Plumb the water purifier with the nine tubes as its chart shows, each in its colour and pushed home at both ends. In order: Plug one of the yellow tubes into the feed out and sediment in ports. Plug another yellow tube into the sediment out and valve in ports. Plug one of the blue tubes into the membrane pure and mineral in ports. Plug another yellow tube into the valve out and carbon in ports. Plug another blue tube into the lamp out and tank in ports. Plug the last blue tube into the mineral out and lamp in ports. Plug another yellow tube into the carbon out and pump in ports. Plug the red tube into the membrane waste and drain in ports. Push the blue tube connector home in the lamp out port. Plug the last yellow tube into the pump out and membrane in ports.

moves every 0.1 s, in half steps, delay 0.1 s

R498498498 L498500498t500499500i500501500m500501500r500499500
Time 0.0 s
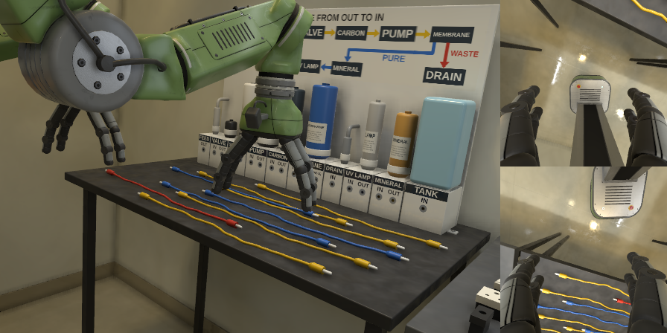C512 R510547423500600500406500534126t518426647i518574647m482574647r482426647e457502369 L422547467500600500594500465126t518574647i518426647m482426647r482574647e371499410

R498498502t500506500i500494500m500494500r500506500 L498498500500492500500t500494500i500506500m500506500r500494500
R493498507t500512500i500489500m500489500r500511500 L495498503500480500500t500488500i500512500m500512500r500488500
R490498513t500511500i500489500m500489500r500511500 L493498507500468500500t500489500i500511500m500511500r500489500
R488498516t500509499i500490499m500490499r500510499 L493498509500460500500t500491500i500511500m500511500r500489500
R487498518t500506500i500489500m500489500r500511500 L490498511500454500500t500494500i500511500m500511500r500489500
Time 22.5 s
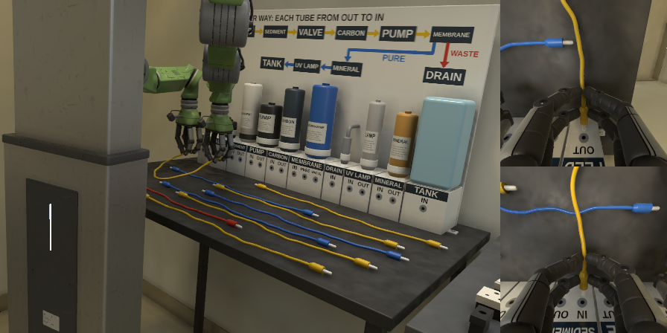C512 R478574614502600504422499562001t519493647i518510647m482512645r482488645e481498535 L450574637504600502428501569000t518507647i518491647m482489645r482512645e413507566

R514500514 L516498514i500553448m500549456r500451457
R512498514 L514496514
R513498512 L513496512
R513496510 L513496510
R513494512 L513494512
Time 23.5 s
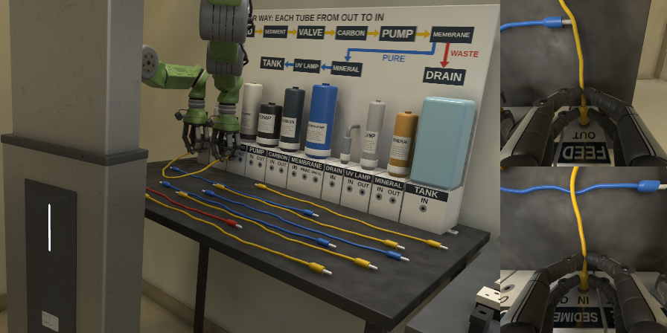C512 R483574620502600503421500562000t519494646i518510647m482512645r482489645e483493543 L455574643503600500428502569000t518506647i518491647m482489645r482512645e418502575

R524494530 L528490532
R522494529 L524492528
R521494527 L521494525m500549457
R512496516 L512496516
R503498506 L503496505
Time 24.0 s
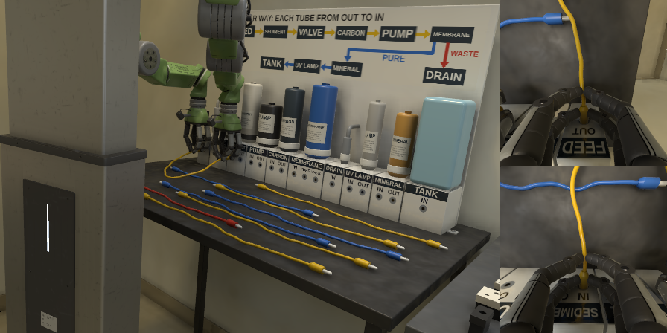C512 R484573620502600503421500562000t519494646i518510647m482512645r482489645e484492546 L456573644503600500428502569000t518506647i518491647m482489645r482512645e420499578

R498498500 L500498498
R497498495 L497498494
R497498495 L497498494
hold
hold
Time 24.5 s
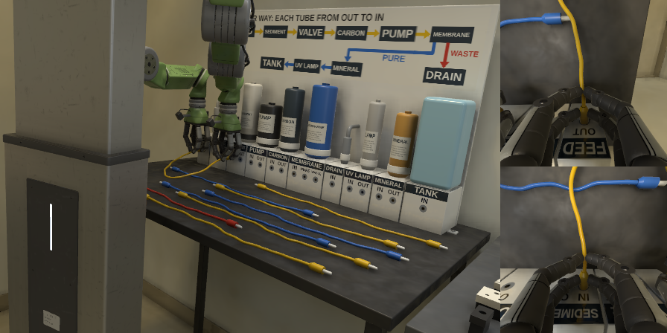C512 R484574620502600504422499562000t519494646i518510647m482512645r482489645e483494542 L456574643504600502428501570000t518506647i518491647m482490645r482512645e418503574

R500500498t500536473i500450456m500453462r500545464 L501498496t500463471i500550455m500546462r500454463
R502500498t500518488i500469480m500471483r500527484 L502498498t500481487i500531479m500528483r500472483
Rt500494498i500499496m500499498r500501499 Lt500506497i500500496m500500498r500498498
R502500500t500485500i500511499m500510501r500490501 L502500498t500515499i500487499m500489501r500509501
Rt500484501i500514500m500511501r500489501 Lt500515501i500484501m500488502r500510502
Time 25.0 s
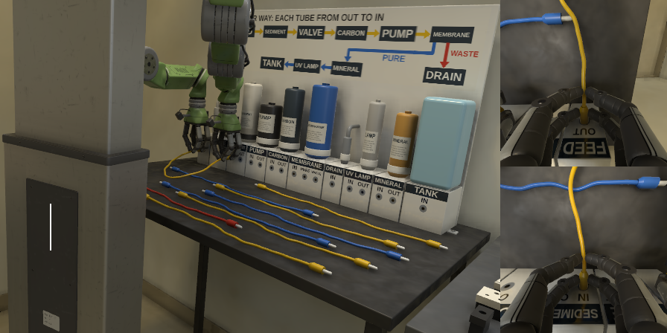C512 R483574620502600504422499562003t519491645i518510646m482512646r482487645e483494542 L456573643504600502428501570002t518509646i518491646m482489645r482514645e418503574

R500494498i500513502m500511502r500489502 L500494498m500488502r500510502
R497470492t500497501i500505501m500504501r500496501 L497472495t500503501i500495501m500496501r500504501
R495446481500502500500t500501500r500500501 L492450487502498500500t500499500i500500501r500500499
R505442448500512502500i500499500m500499500r500502500 L487444466500484500500i500501500r500498500
R522456414500522502500m500499500 L485454447498468500500m500501500r500499500
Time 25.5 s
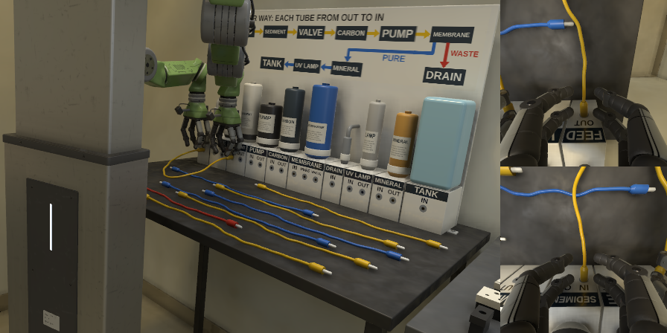C512 R483568620502600504422499563030t519477647i518523647m482523647r482477647e483494539 L455569643504600502428501569030t518523647i518477647m482477647r482523647e417503572

R542478397498530502500 L491472444498458500500
R560494399498534502500 L501490452498452502500
R574502405497536504500e519522422 L511500463496450501500
R583502412497538504500e518518430 L516502472496452499500
R584502417498538502500e513512437 L519500476498452500500
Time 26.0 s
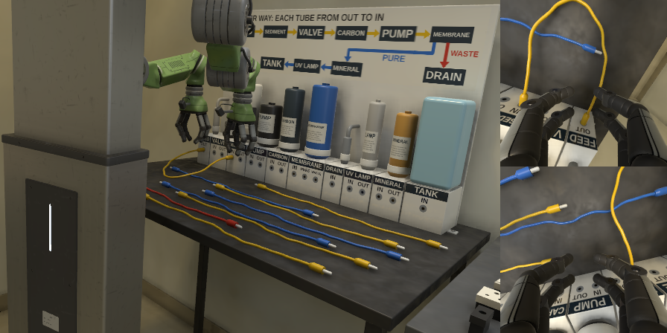C512 R497562594500600504444497582029t519478646i518522647m482522647r482478647e487500516 L455562630503600502406502534028t518522646i518478647m482478647r482522647e413507563

R586502417496538501500e510504443 L519500476498452500500
R586500417496538501500e507502450 L520500474498452500500
R586498419498538500500e506502458 L520498474498452500500
R588500419498538500500e503502464 L519498476496452499500
R589502421498538502500e504502472 L521498479496452499500
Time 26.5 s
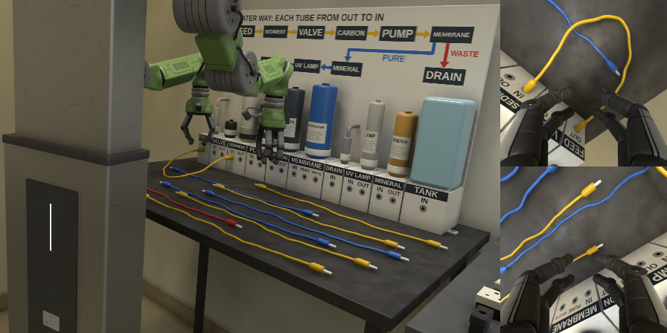C512 R520562573500600503475497597029t519478646i518522647m482522647r482478647e489502501 L460563624502600501401502490028t518522646i518478647m482478647r482522647e415509560

R589502423498536502500 L523500481498452500500
R589502423498536500500 L523502481498452500500
R589500423498538500500 L521500479498452500500
R589502423498538500500 L519502476498452500500
R591504426498538502500 L519504476498452500500
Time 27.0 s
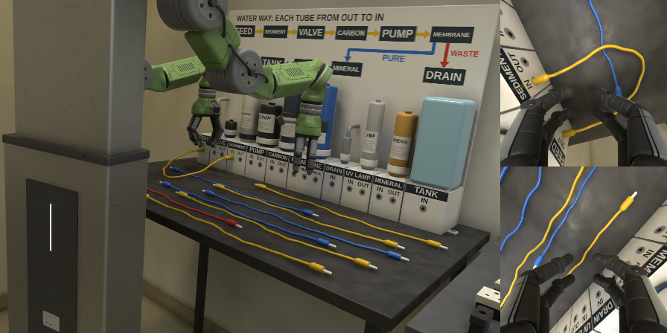C512 R544563553498600502509498600029t519478646i518522647m482522647r482478647e490502496 L466563619502600500414501448028t518522646i518478647m482478647r482522647e417510559

R591508428498536502500 L517506478498452500500
R581510440498532500500 L513508478498458500500
R569512455498526500500 L511510481498466498500
R551510469498518500500 L506510485498474498500
R533506478498512498500 L504508488500482500500
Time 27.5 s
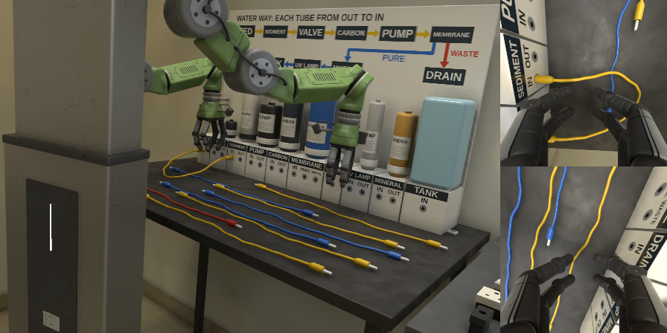C512 R565566537496600502537500593029t519478646i518522647m482522647r482478647e499501497 L470565613502600499439501420028t518522646i518478647m482478647r482522647e418511557

R516502488 L499502494500492500500
hold
hold
L498500500
hold
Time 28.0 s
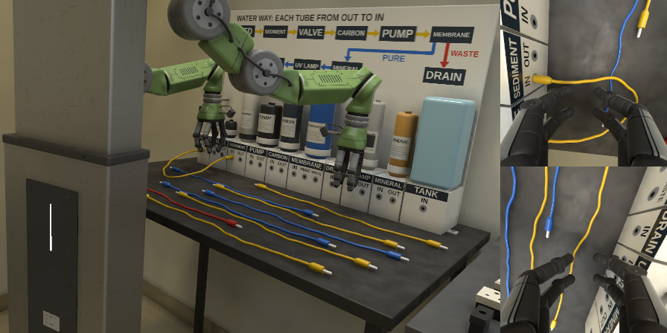C512 R568566535497600501540500592029t519478646i518522647m482522647r482478647e502501498 L471566612502600499444500417028t518522646i518478647m482478647r482522647e417512556

hold
R496498501 L498498500
L496498501
hold
hold
hold
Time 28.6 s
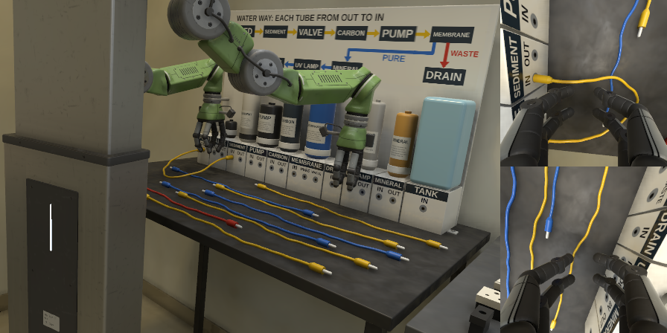C512 R568566536497600501540500592029t519478646i518522647m482522647r482478647e501501498 L471566613502600499444500417028t518522646i518478647m482478647r482522647e418512557

B499497496
B496487483
B492473465
B487461449
B484454441
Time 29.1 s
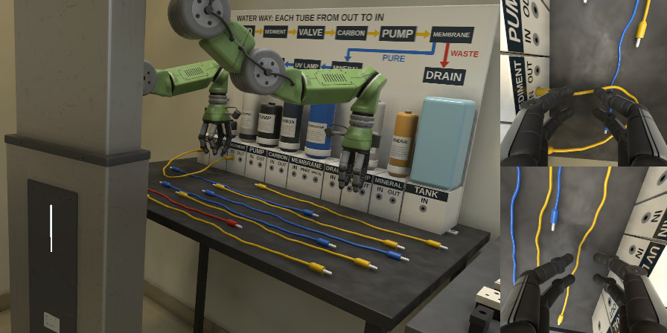C512 R572566527498600501544500590029t519478646i518522647m482522647r482478647e506501491 L479567608503600498440500420028t518522646i518478647m482478647r482522647e425512553

B484453439
B486458445
B490468459
B494483477
hold
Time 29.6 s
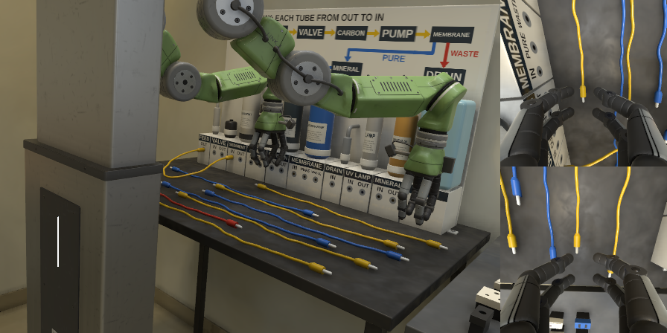C512 R595567477497600503561500579029t519478646i518522647m482522647r482478647e520501459 L520566576501600499425500434028t518522646i518478647m482478647r482522647e453512536

hold
hold
hold
hold
hold
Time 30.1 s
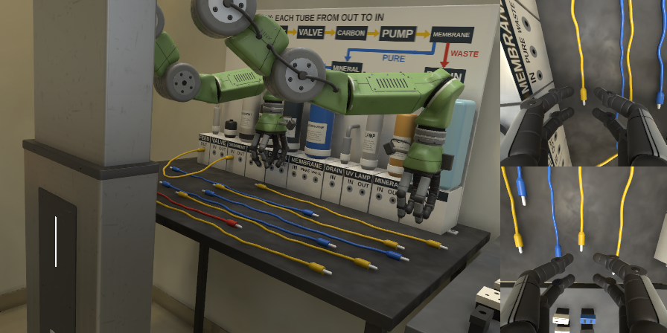C512 R593566478498600501562500578029t519478646i518522647m482522647r482478647e520501457 L519567577502600497425500434028t518522646i518478647m482478647r482522647e454511535

hold
hold
hold
hold
R507502511 L496510501500496500500
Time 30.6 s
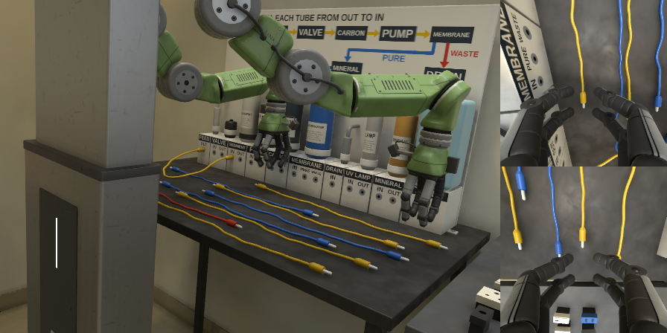C512 R594566476498600502562500578029t519478646i518522647m482522647r482478647e520501457 L520566575502600498424500434028t518522646i518478647m482478647r482522647e454512535

R518508519 L498522502500494500500
R526512530 L497532504500492500500
R531514539 L495538505500490500500
R532514543 L493544505500492500500
R531514543 L494544503500496498500
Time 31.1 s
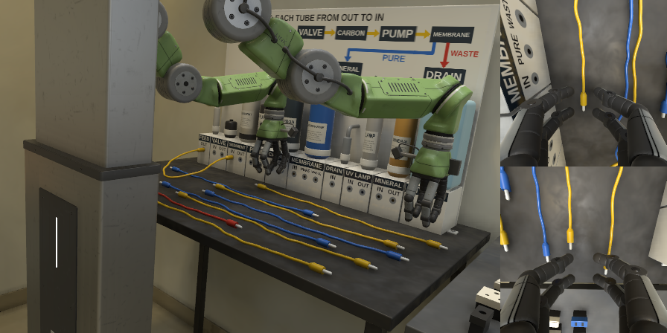C512 R599569482497600502562500578029t519478646i518522647m482522647r482478647e527501460 L520573577502600498428500430028t518522646i518478647m482478647r482522647e454512535

R525510536 L496538501500498498500
R520508529 L496530499
R513506520 L496520499
R508504513 L496514497
R503500506 L498506500
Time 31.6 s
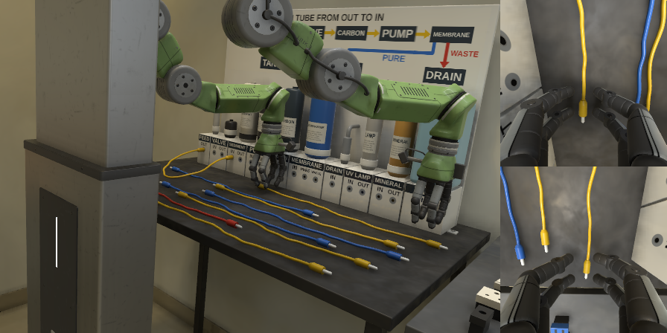C512 R606572491497600502562500578029t519478646i518522647m482522647r482478647e535499464 L519582577502600498430500429028t518522646i518478647m482478647r482522647e454513535

R500498502
hold
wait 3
R498494498 L498496498
L498494498
R496496497
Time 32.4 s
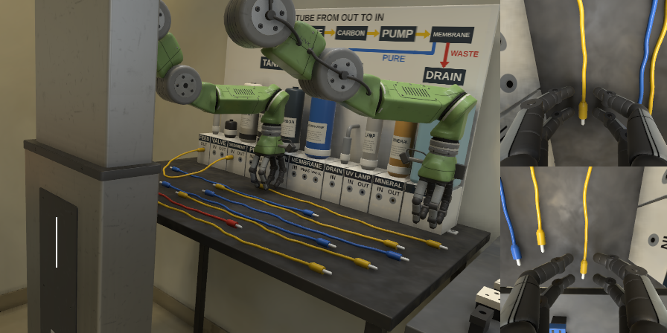C512 R607573492498600502562500578029t519478646i518522647m482522647r482478647e536499465 L519583577502600498430500429028t518522646i518478647m482478647r482522647e454513535

L496498499
hold
hold
R498514500500504500500
R500530500500508500500
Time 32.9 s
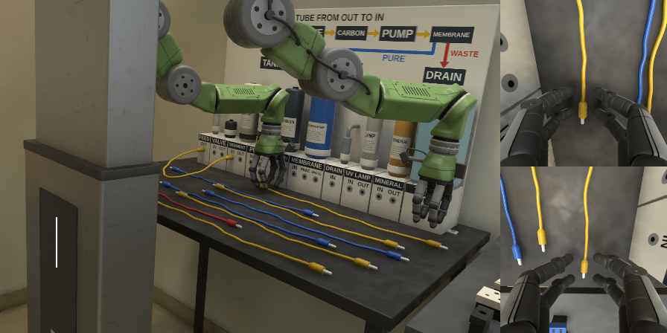C512 R607572492498600502562500578029t519478646i518522647m482522647r482478647e536499465 L519583577502600498430500429028t518522646i518478647m482478647r482522647e453513535

R500540502500510500500
R500540502500512498500
R498532500500510498500
R498520500500506498500
R498508500
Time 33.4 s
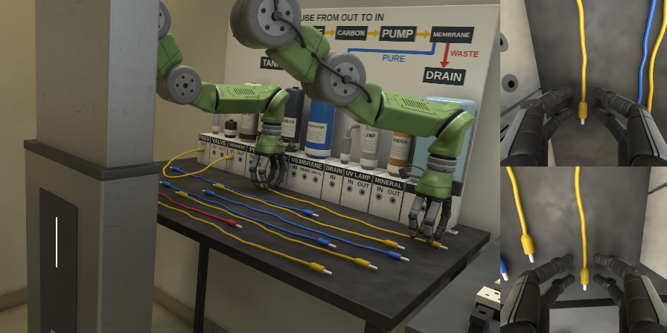C512 R608582492498600502569500572029t519478646i518522647m482522647r482478647e538501465 L519583577502600498430500429028t518522646i518478647m482478647r482522647e453513535

hold
hold
R498506502t500502500i500497500m500497500r500503500 L500508498t500498500i500503500m500503500r500497500
R497514504500502500500t500504500i500495500m500494500r500505500 L502516498t500495500i500505500m500506500r500494500
R497514504t500504500i500495500r500505500 L500516498i500505500
R498508502t500504500i500495500m500494500r500506500 L500510500t500495500i500505500m500506500r500494500
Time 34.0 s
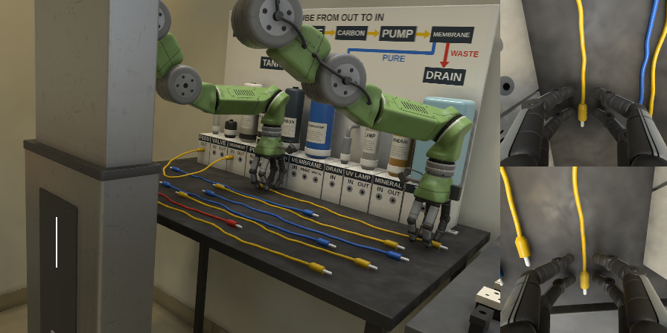C512 R607585492498600502570500571024t519480646i518520647m482520647r482480647e538501466 L519584577502600498430500429024t518520646i518480647m482480647r482520647e454513536

Rt500504500i500495500m500495500r500505500 Lt500495500i500505500m500505500r500495500
Rt500504500i500495500m500495500r500505500 L496506497t500495500i500505500m500505500r500495500
Rt500504500i500495500m500495500r500505500 Lt500495500i500505500m500505500r500495500
R496508499t500504500i500495500m500499500r500501500 Lt500495500i500505500m500501500r500499500
Rt500504501i500495500 Lt500495501i500505500
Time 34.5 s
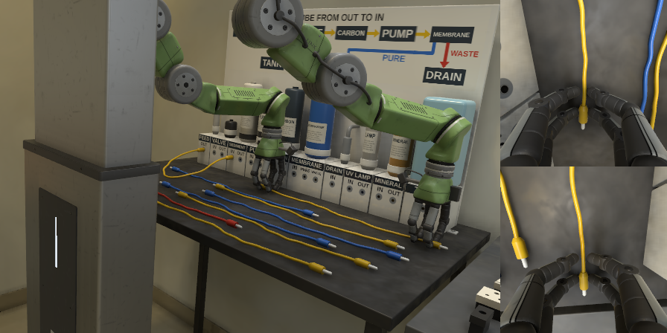C512 R608585493499600502570499571012t519486646i518513647m482514647r482485647e539501466 L520585577502600499430501429010t518512646i518487647m482486647r482514647e455513536

Rt500504501i500495500 Lt500495500i500506499
Rt500505500i500495500 Lt500494500i500506500
Rt500506499i500494499 Lt500493499i500507499
Rt500507499i500493499 Lt500498499i500505499
Rt500503499i500496499m500498500 Lt500487494i500517492m500515494r500485494
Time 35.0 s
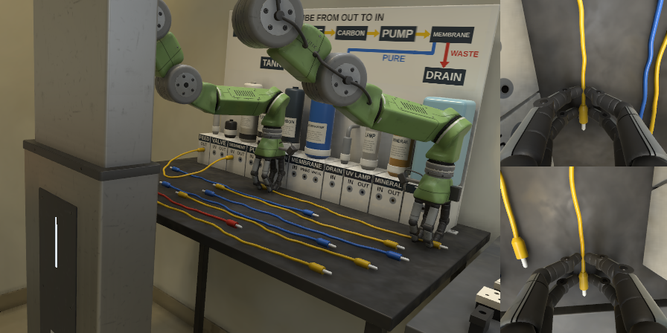C512 R608585493499600502570499571003t519490648i518509648m482514647r482485647e539501466 L520585577503600498430501429001t518508648i518490648m482486647r482515647e454513536

Rt500512494i500483492m500485494r500515494 Lt500478488i500529483m500528486r500473486
Rt500522488i500470482m500472485r500528486 Lt500472483i500538475m500536479r500465479
R494504499t500528484i500462475m500465479r500535480 L496502497t500472483m500535479
R487480504500496500500r500534480 L494478499500504502500
R478450511500492500500 L492448499500508502500
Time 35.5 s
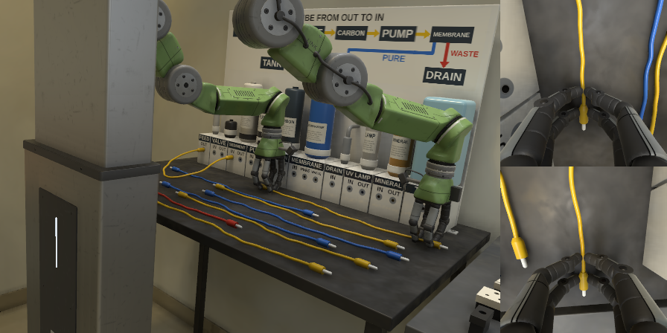C512 R608585493498600502570499571001t519491647i518508648m482512646r482487646e539501466 L520585577503600498430501429000t518507648i518491648m482488646r482512646e454513536

R471414518500488500500 L492416501500512500500
R464394523500486502500 L488398502498518500500
R455392532500482502500 L485392506498526500500
R446404541500476502500 L483398508498534500500
R432424553500468502500 L481420509498542500500
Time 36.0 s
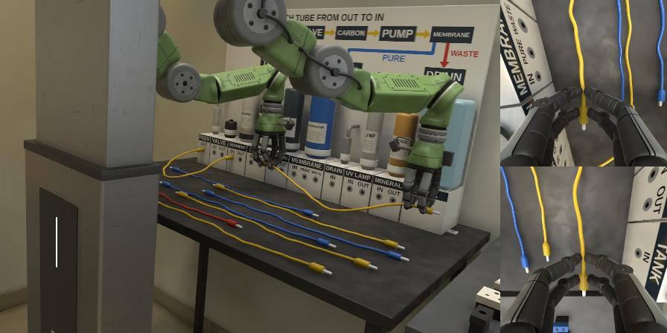C512 R602567497498600502563499577001t519491647i518508648m482511646r482487646e531497465 L518567577502600498422500437000t518507648i518491648m482488646r482512646e453511536

R423442564501462504500 L480442511496548499500
R414460571501458504500 L478462513496550499500
R409470574501456504500e470500512 L478474513498550500500
R405478574501456504500 L476482511498552500500
R405484574501456504500 L476486511498552500500
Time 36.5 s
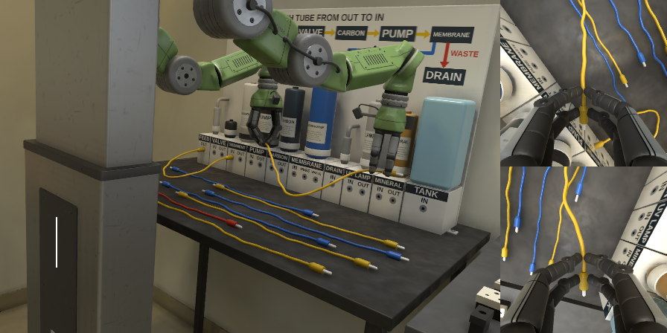C512 R580550515496600502532500595001t519491647i518508648m482511646r482488646e521494467 L513550581502600495403501478000t518507648i518491648m482488646r482512646e453507538

R405492574501456504500 L479492509498552500500
R407494574501456504500 L478494511498550500500
R407496574501456504500 L478496511498550500500
R407496576503456505500 L479496509498550500500
R407496574503456505500 L479496509498552500500
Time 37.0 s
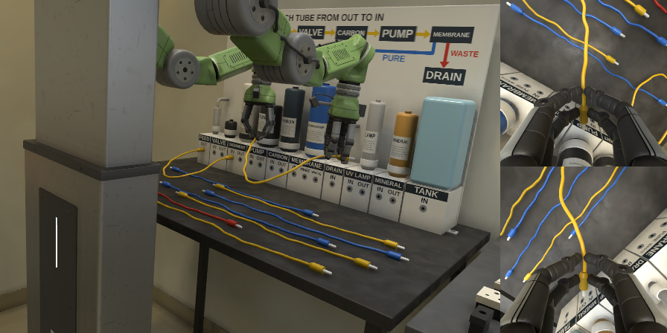C512 R556548534494600500492500600001t519491647i518508648m482511646r482488646e515493472 L507548584500600492403502524000t518507648i518491648m482488646r482512646e451504539

R407498572502456502500 L477496509498552500500
R407496574502454502500 L478496511498550498500
R409496572503456505500 L479496509498548498500
R421496562503462505500 L481496507498544500500
R435496550502470502500 L485498506498536500500
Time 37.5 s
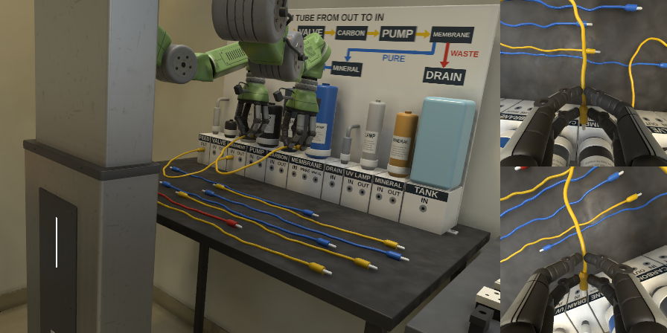C512 R531547554492600498453498588001t519491647i518508648m482511646r482488646e511492483 L502547587497600491424504565000t518507648i518491648m482488646r482512646e449501539

R453496536502478502500e492502531 L489498505500526500500
R466498524502486502500 L494496503500518500500
R483500510502492500500 L496498499500510500500
hold
hold
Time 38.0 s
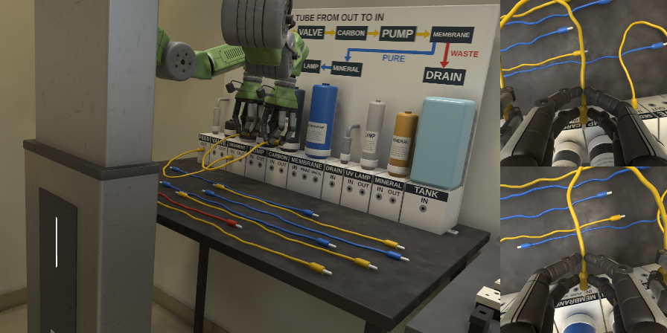C512 R520547564491600497437497578001t519491647i518508648m482511646r482488646e509491490 L499546588496600491440505580000t519507648i518491648m482488646r482512646e449499540

R500498498
hold
hold
R501500496
R503500496 L501498496
hold
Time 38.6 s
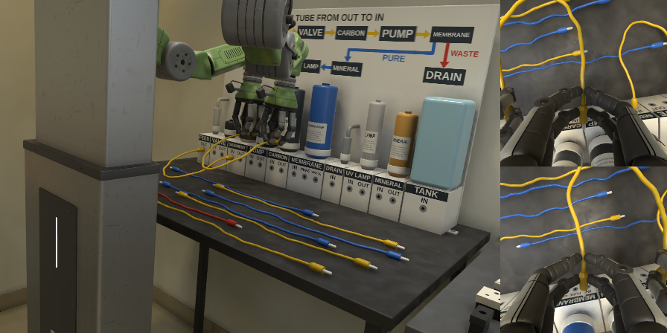C512 R520547563491600497437496578001t519491647i518508648m482511646r482487646e509491490 L499547588496600491441505580000t519507648i518491648m482488646r482512646e449499540

hold
hold
hold
hold
B501506505
B503518513
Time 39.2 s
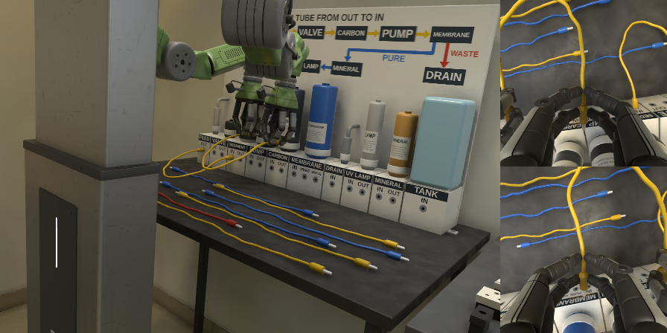C512 R520547563491600498437496578001t519491647i518508648m482511646r482487646e509491490 L499546588496600491440504580000t519507648i518491648m482488646r482512646e449499540

B506533523
B508544531
L486504512 B509550536
B508551537
B508547534
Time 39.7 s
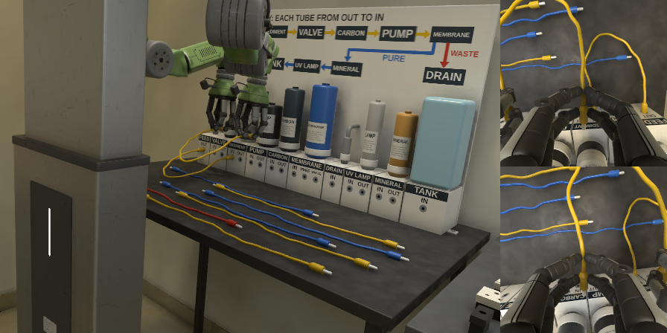C512 R501547583491600497431496572001t519491647i518508648m482511646r482487646e495491509 L478547605496600491434504575000t519507648i518491648m482488646r482512646e431499553

B506538528
B504525519
B502511509
hold
hold
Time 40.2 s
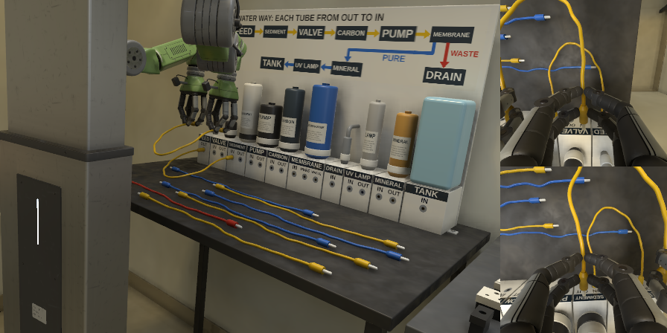C512 R478547600492600496424497565001t519492647i518509648m482511646r482487646e481492525 L453546621498600491427505568000t519507648i518491648m482488646r482512646e412499564

hold
Li500538475
R489498505500500500500
R492498501
hold
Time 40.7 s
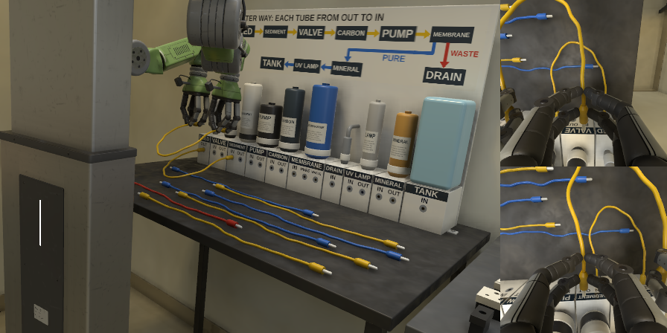C512 R479547600491600496425496565001t519492647i518509648m482511646r482487646e481491525 L454547620497600490427505569000t519507648i518491648m482488646r482512646e413499564

hold
hold
hold
hold
hold
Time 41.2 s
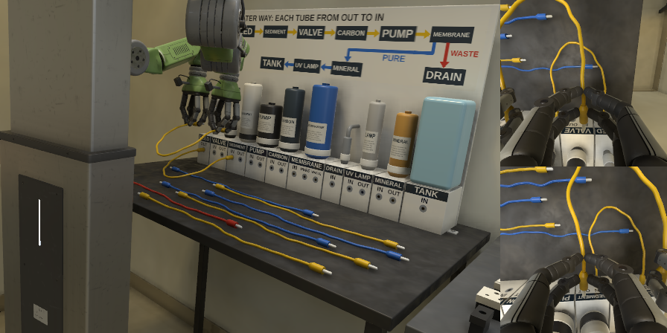C512 R479547600491600496425496565000t519492647i518509648m482511646r482487646e481491525 L454546620497600491427504569000t519507648i518491648m482488646r482512646e413499564

hold
hold
hold
hold
R504516501502500498500 L504516501502500498500
R505536507507500495500 L507538507505500495500
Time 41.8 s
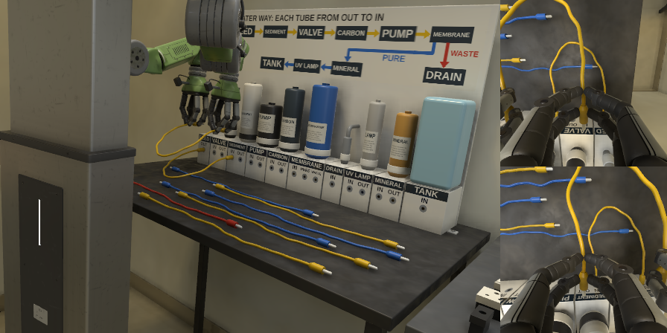C512 R479547600491600496425496565000t519492647i518509648m482511646r482488646e481491525 L454547620497600491427505569000t519507648i518491648m482488646r482512646e413499564

R507554511509498493500 L509556511507500493500
R510566514509498493500 L510566514509500491500
R512570514509498493500 L512572514511500491500
R512570514511498491500 L512572514509498491500
R511560512 L513562512507498493500
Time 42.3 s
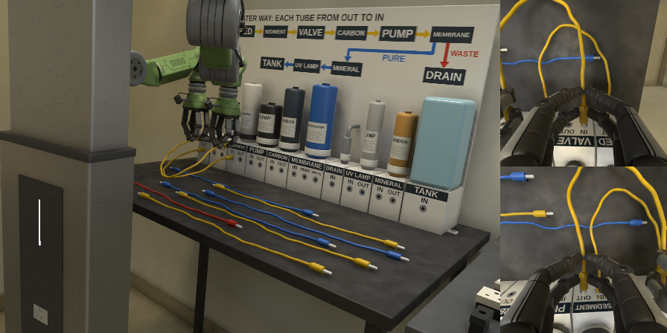C512 R481561603497600502424496564000t519492647i518509648m482511646r482488646e481498524 L457562624503600497428504569000t519507648i518491648m482488646r482512646e412507563

R509550509 L511552510505500495500
R507534507 L509536507
R505524505502500498500 L505524505
R502510502 L502512500
hold
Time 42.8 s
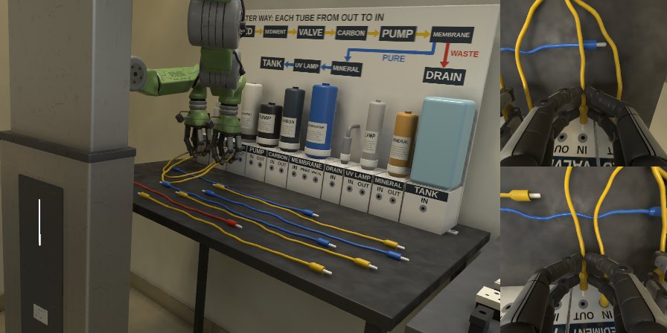C512 R484574606499600506423496564000t519492647i518509648m482511646r482488646e481501526 L460574627506600500428505569000t519507648i518491648m482488646r482512646e412510563

hold
hold
hold
hold
hold
R498500500 L498498500
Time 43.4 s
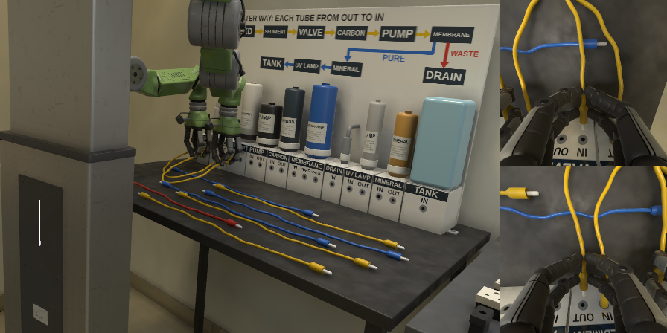C512 R484574606500600506423496564001t519492647i518509648m482511646r482488646e481501526 L460575627506600500428505569000t519507648i518491648m482488646r482512646e412510563

hold
hold
hold
R508498503t500535475i500451459m500455466r500545466 L508498503t500463474i500548459m500546465r500454466
R517498510502502500500t500540468i500447448m500450456r500550456 L517498510500502502500t500459467i500553449m500551455r500449456
R518498515i500446447m500449455r500550456 L518498515t500458466i500553447m500551454r500449455
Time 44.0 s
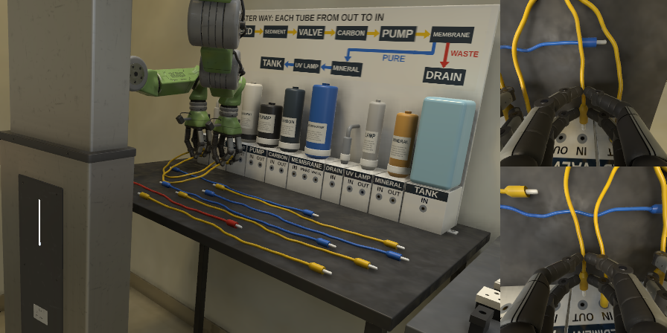C512 R485574607500600506423496564000t519493647i518509648m482511646r482488646e481501526 L460574628506600500428505569000t518507648i518491648m482489646r482512646e412510564

R516500514t500540468 L516498514
R514498512r500550456 L514498512
R513496512500500500500 L513496512
R511496510 L511494512502500498500
R511494512 L511494512
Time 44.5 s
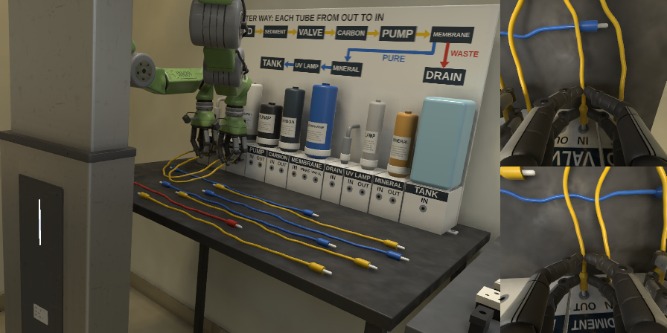C512 R489574611499600506424495564000t519493647i518509648m482511646r482488646e483500531 L464574632505600500428504570000t518507647i518491648m482489646r482512646e416507569

R512494516 L514492516
R517494521 L517490521
R521494523 L523490525
R523494525 L523494525
R526492530 L526490530
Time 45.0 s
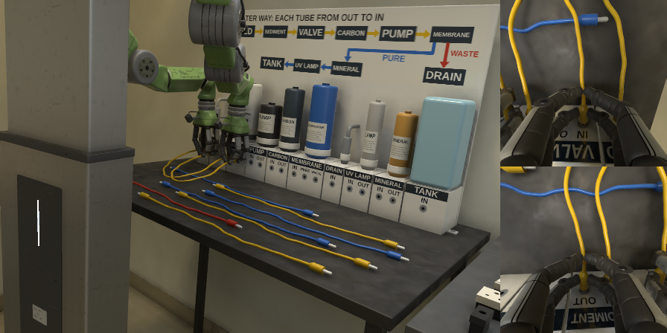C512 R490574613499600505423496564000t519493647i518509648m482511646r482488646e484498535 L466574634505600499428505569000t518507647i518491648m482489646r482512646e419505572

R528492534 L530490534
L528492532
L521494525
R512498516 L512496516
R501500504 L503498505
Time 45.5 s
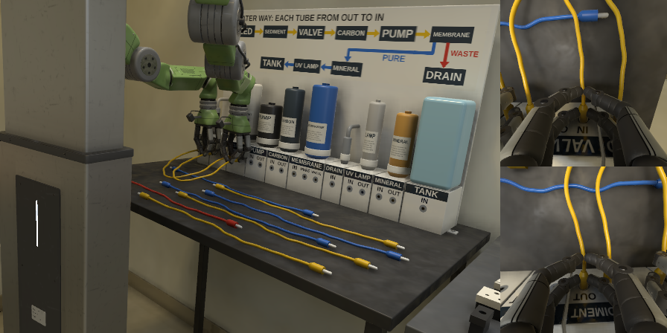C512 R491573614499600505423496564000t519493647i518509648m482511646r482488646e485496538 L467573635505600499428505569000t519507647i518491648m482489646r482511646e421504575

R496500497 L498500498
R495500493 L495500493
hold
R497500495
R497500495
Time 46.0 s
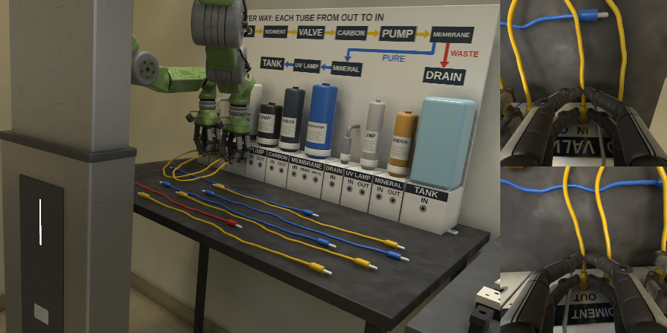C512 R491573614499600506424495564000t519493647i518509648m482511646r482488646e484498534 L467573635506600500428504570000t518507647i518491648m482489646r482511646e418506571

L499500496
Ri500447448m500450456r500550457 Lt500459467i500553448m500551455r500450456
R499500496t500529479i500457465m500460471r500540471 L499500496t500470478i500543465m500541470r500460471
R498500498t500506494i500485489m500486492r500515492 L498500498t500494493i500515489m500515491r500485492
Rt500488499i500510498m500508500r500493500 L500500498t500513499i500490498m500493500r500507500
